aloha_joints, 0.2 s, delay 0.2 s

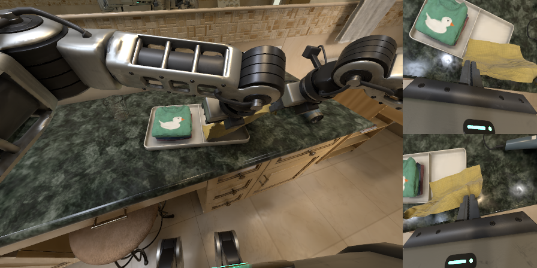R joints 61 74 -52 130 -113 78 43, 440 -270 173, 55 10 -83, 17 -99 0, 2. L joints 99 -5 -92 100 -113 100 112, 407 -85 174, 55 10 -83, 17 -99 0, 2. Torso joints 320. Base. Head -6 48. Camera 118 -8 437, 67 -7 -74, -10 -99 0
[1.725, -0.079, -1.602, 1.737, -1.972, 1.738, 1.953, 0.02, 1.073, 1.288, -0.912, 2.265, -1.967, 1.356, 0.759, 0.02, 0.320, 0.000, 0.000, 0.000, -0.104, 0.836]

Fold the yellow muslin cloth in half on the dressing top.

[1.835, -0.056, -1.549, 1.681, -1.842, 1.726, 1.872, 0.03, 1.223, 1.205, -0.881, 2.181, -1.846, 1.519, 0.719, 0.04, 0.320, 0.000, 0.000, 0.000, -0.104, 0.836]
